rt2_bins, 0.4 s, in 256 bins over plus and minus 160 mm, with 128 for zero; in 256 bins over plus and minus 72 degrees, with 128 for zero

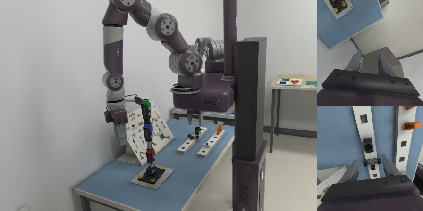R 307 -457 107, -1 1 -100, -100 0 1, 66. L 235 412 373, 0 -1 -100, -78 62 -1, 48. Base. Camera -364 1106 762, 50 -82 -29, -86 -50 -8

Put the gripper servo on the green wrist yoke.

0 126 108 95 128 128 128 75 128 128 128 128 128 128 124 128 128 128
